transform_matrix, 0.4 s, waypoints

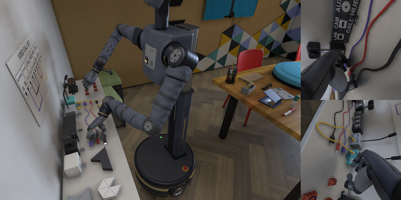R 451 -385 76, 51 -30 -81, 51 86 0, 11, tips 17 29 107, 17 65 108, 6 44 74, -10 40 66, -22 39 59. L 498 98 4, 6 61 -79, -100 8 -1, 11, tips 18 -28 106, 17 -65 108, 7 -44 74, -10 -40 66, -21 -39 59. Base. Camera 523 800 710, -37 -74 -57, -89 46 -2
right matrix: -0.696 0.508 0.508 0.451 0.414 0.861 -0.295 -0.385 -0.587 0.005 -0.810 0.076; gripper: 0.011; thumb: 0.017 0.029 0.107; index: 0.017 0.065 0.108; middle: 0.006 0.044 0.074; ring: -0.010 0.040 0.066; little: -0.022 0.039 0.059
left matrix: -0.061 -0.996 0.059 0.498 -0.786 0.085 0.613 0.098 -0.616 -0.009 -0.788 0.004; gripper: 0.011; thumb: 0.018 -0.028 0.106; index: 0.017 -0.065 0.108; middle: 0.007 -0.044 0.074; ring: -0.010 -0.040 0.066; little: -0.021 -0.039 0.059
base: 0.000 0.000 0.000

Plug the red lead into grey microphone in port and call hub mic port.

right matrix: -0.702 0.495 0.512 0.452 0.402 0.869 -0.288 -0.384 -0.587 0.004 -0.809 0.075; gripper: 0.012; thumb: 0.017 0.027 0.107; ring: -0.010 0.040 0.065; little: -0.021 0.039 0.059
left matrix: -0.064 -0.997 0.052 0.498 -0.784 0.082 0.615 0.105 -0.617 -0.002 -0.787 -0.002; gripper: 0.012; thumb: 0.017 -0.028 0.106; middle: 0.007 -0.044 0.073
